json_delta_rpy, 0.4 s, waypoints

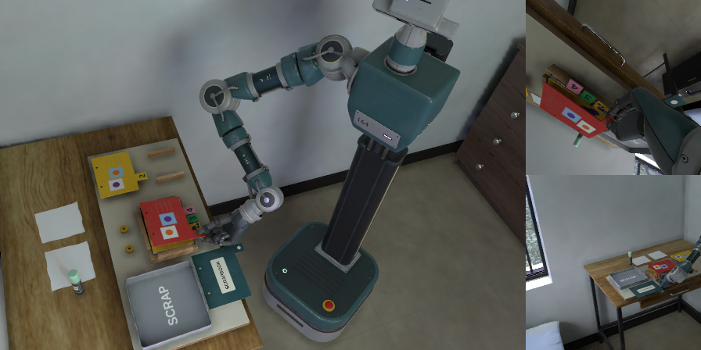R 494 -230 816, 88 -47 1, 1 0 -100, 0, tips 15 41 123, 24 53 124, 5 52 124, -10 41 57, -22 41 52. Base. Camera 1039 298 2010, -54 -35 -77, -64 76 10

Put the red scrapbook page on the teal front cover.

{"arm": {"position": {"x": -0.3, "y": 0.3, "z": 6.1}, "rotation": {"roll": -2.5, "pitch": -4.4, "yaw": 0.1}, "thumb": {"thumb_x": 5.0, "thumb_y": 35.3, "thumb_z": -20.7}, "index": {"index_x": -4.5, "index_y": -17.4, "index_z": -9.1}, "middle": {"middle_x": -0.8, "middle_y": -18.4, "middle_z": -11.5}, "ring": {"ring_x": 0.0, "ring_y": 1.9, "ring_z": -0.8}, "little": {"little_x": 0.4, "little_y": 0.1, "little_z": 0.0}}}
